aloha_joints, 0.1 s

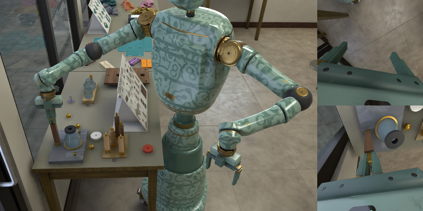R joints 63 34 -55 50 97 -92 -14, 599 -341 176, 14 17 -98, -76 65 1, 10. L joints 21 79 -41 115 98 -89 59, 331 421 174, 0 0 -100, 0 100 0, 110. Torso joints 450. Base. Camera 1098 742 1051, -62 -53 -58, -66 75 3
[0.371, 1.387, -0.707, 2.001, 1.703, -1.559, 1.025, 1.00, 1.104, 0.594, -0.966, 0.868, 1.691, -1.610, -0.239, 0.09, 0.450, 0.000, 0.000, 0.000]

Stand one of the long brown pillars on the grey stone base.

[0.372, 1.385, -0.707, 1.999, 1.703, -1.560, 1.025, 1.00, 1.105, 0.589, -0.966, 0.859, 1.689, -1.608, -0.244, 0.20, 0.450, 0.000, 0.000, 0.000]
